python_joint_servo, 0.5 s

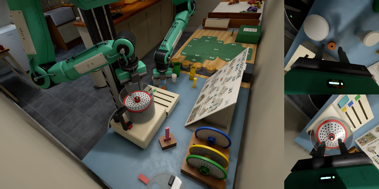R joints 9 19 -44 116 21 -109 60, 381 -95 240, 0 0 -100, 17 98 0, 44. L joints 10 37 -74 102 21 -69 31, 260 165 40, 0 0 -100, 61 79 0, 46. Torso joints 944. Base. Camera 778 -278 628, -64 34 -69, 58 81 -13
right.servo_j([0.164, 0.326, -0.765, 2.027, 0.368, -1.901, 1.055])
right.gripper.move(0.044)
left.servo_j([0.170, 0.653, -1.294, 1.774, 0.359, -1.199, 0.545])
left.gripper.move(0.046)
torso.move(0.944)
base.move(0.000, 0.000, 0.000)

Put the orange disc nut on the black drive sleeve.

right.servo_j([0.171, 0.334, -0.777, 2.025, 0.378, -1.894, 1.067])
left.servo_j([0.176, 0.624, -1.315, 1.688, 0.353, -1.139, 0.540])
